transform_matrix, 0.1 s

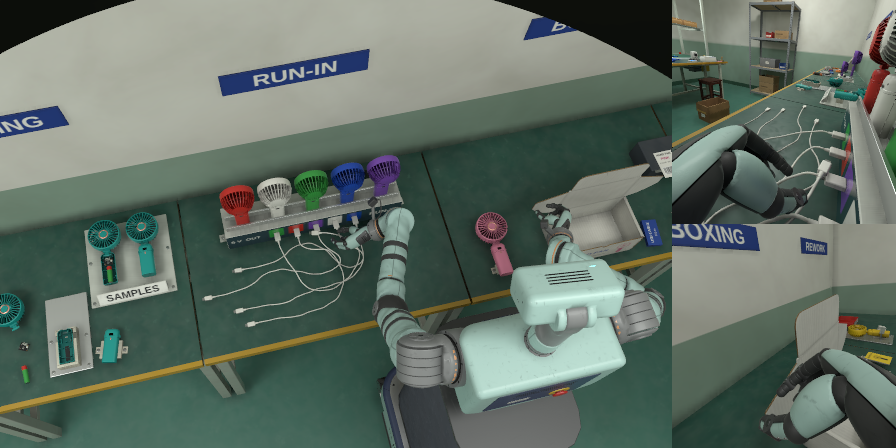R 392 -248 255, 75 25 -62, 31 -95 -1, 14, tips 13 21 105, 13 58 105, 6 37 62. L 511 303 80, 56 53 -64, 69 -72 0, 10, tips 13 -23 105, 13 -55 106, 5 -37 63. Base. Camera -229 516 1894, 39 -11 -91, -23 -97 2
right matrix: 0.588 0.313 0.746 0.392 0.188 -0.950 0.250 -0.248 0.787 -0.007 -0.617 0.255; gripper: 0.014; thumb: 0.013 0.021 0.105; index: 0.013 0.058 0.105; middle: 0.006 0.037 0.062
left matrix: 0.464 0.690 0.556 0.511 0.444 -0.724 0.528 0.303 0.767 0.002 -0.642 0.080; gripper: 0.010; thumb: 0.013 -0.023 0.105; index: 0.013 -0.055 0.106; middle: 0.005 -0.037 0.063
base: 0.000 0.000 0.000

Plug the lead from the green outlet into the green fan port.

right matrix: 0.588 0.313 0.746 0.392 0.188 -0.950 0.250 -0.248 0.787 -0.006 -0.617 0.255; middle: 0.006 0.037 0.061
left matrix: 0.465 0.688 0.557 0.517 0.443 -0.725 0.527 0.308 0.767 0.001 -0.642 0.072; index: 0.012 -0.055 0.106; middle: 0.005 -0.037 0.062
